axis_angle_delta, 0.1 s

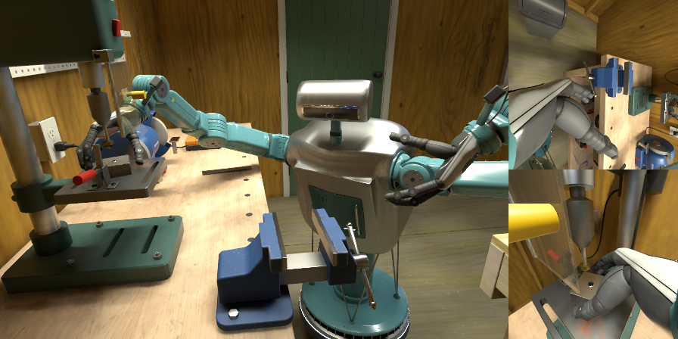R 822 -169 223, 33 62 -71, 91 -40 8, 79, tips 15 -1 124, 21 94 126, 4 94 125. L 490 275 196, 23 -97 -9, -49 -20 85, 96, tips 15 12 123, 21 -106 124, 4 -106 126. Camera 1079 463 431, -68 -64 -37, -66 74 -6

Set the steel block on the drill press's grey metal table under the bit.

right position: -1.3 -1.9 1.5; rotation: -0.79 0.61 0.02 0.5; gripper: 8.5; thumb: 0.0 -0.3 0.0; index: 0.0 0.3 0.0; middle: 0.0 0.4 0.0
left position: 0.0 0.0 0.0; thumb: 0.0 0.0 0.0; index: 0.1 -0.1 0.0; middle: 0.0 0.0 0.0
